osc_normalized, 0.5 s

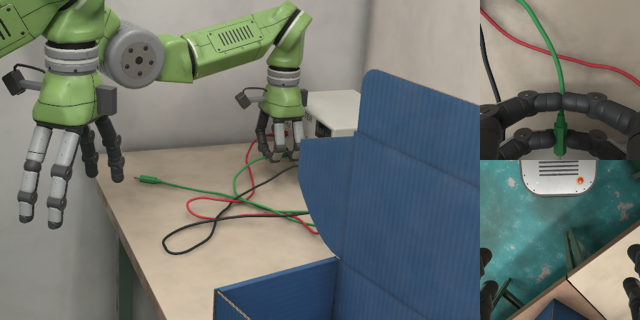R 318 3 187, 0 0 -100, 0 100 0, 126, tips 18 -74 147, 18 74 147, -18 74 147, -18 -74 147. L 403 592 39, 0 0 -100, -64 76 0, 0, tips 19 7 131, 18 -4 131, -18 -10 129, -18 12 129. Base. Camera 777 -768 571, -29 89 -36, 94 33 5

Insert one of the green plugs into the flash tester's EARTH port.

[0.000, 0.000, 0.000, 0.000, 0.000, 0.000, -1.00, 0.000, 0.000, 0.000, 0.000, 0.000, 0.000, 0.000, 0.000, 0.000, 0.000, 0.000, 0.000, 0.051, 0.050, -0.013, -0.002, 0.001, -0.028, 1.00, 0.000, 0.000, 0.000, 0.000, 0.000, 0.000, 0.000, 0.000, 0.000, 0.000, 0.000, 0.000, 0.000, 0.000, 0.000]
